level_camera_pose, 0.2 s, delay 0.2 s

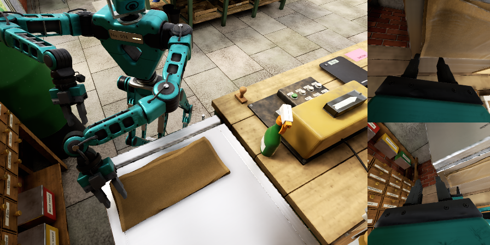R -386 553 448, 6 88 -47, 99 0 13, 35. L -228 637 208, 37 82 -43, 87 -15 46, 45. Camera 697, -2 79 62, 100 3 0
R404638362506588453599500513035 L443659302537582457587485546045

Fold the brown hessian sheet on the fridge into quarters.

L441660301537582456588486546045
